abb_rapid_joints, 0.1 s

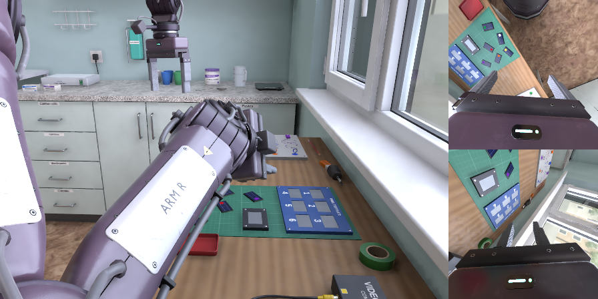R joints -15 51 -2 132 -20 -39 128, 515 -215 185, 86 21 -47, 34 45 83, 41. L joints 124 26 -121 85 -75 34 154, 542 147 269, -2 -7 -100, -13 99 -7, 110. Torso joints 739. Camera 40 -611 417, 64 70 -33, 74 -67 0
T_ROB_R: MoveAbsJ [-15.3,50.9,-2.4,132.4,-20.4,-39.2,128.2], vmax, fine, tool0;
T_ROB_R: g_MoveTo 40.7;
T_ROB_L: MoveAbsJ [124.1,26.1,-121.2,85.4,-74.6,34.2,153.6], vmax, fine, tool0;
T_ROB_L: g_MoveTo 110.0;
Set_torso [738.7];

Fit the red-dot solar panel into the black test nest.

T_ROB_R: MoveAbsJ [-7.2,41.4,-11.5,130.8,-16.2,-52.7,131.5], vmax, fine, tool0;
T_ROB_L: MoveAbsJ [124.0,26.0,-121.2,85.4,-74.6,34.2,153.6], vmax, fine, tool0;
